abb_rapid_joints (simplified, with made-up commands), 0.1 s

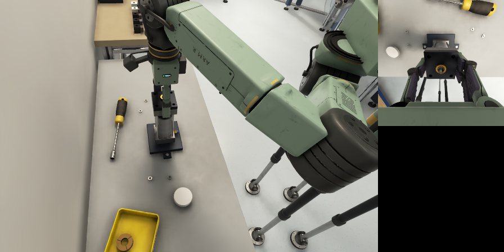R joints -72 106 73 109 69 101 -60, 651 104 161, 0 0 -100, 31 -95 0, 59. Torso joints 602. Base. Camera 575 513 584, 1 -63 -78, -99 -11 8
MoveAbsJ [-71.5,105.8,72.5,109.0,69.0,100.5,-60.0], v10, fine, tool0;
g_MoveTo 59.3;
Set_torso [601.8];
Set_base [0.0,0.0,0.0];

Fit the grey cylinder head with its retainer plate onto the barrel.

MoveAbsJ [-71.6,105.5,72.9,109.3,69.3,100.2,-60.0], v30, fine, tool0;
g_MoveTo 51.7;
Set_base [-0.1,0.0,0.0];
